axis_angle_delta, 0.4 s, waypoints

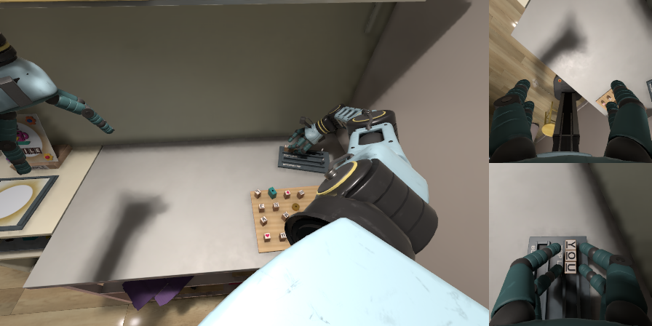R 364 -663 860, 52 33 -79, 53 -85 -1, 25, tips 19 -21 131, 19 21 131, -19 21 131, -19 -20 131. L 513 -31 1225, 0 0 -100, 0 -100 0, 112, tips 19 66 131, 19 -66 131, -19 -66 131, -19 66 131. Base. Camera 106 -61 1459, 44 -48 -76, -74 -68 0

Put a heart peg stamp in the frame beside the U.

right position: -0.5 1.1 2.4; rotation: -0.08 0.06 0.99 8.8; thumb: 0.0 0.0 0.0; index: 0.0 0.0 0.0; middle: 0.0 0.0 0.0; ring: 0.0 0.0 0.0
left position: -0.1 0.0 -0.1
base: 0.0 0.0 0.0
